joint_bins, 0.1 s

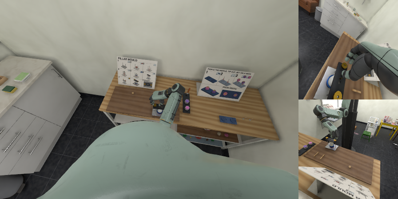R joints 35 16 89 41 -106 -86, 524 -156 176, 2 3 -100, 46 89 3, 37, tips 20 27 149, 31 83 150, 8 83 150, -14 49 79. Torso joints 834. Camera 97 -13 979, 51 -10 -86, -19 -98 0

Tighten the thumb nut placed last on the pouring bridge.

126 130 125 127 125 119 71 128 126 129 128 129 128 128 130 129 128 128 130 128
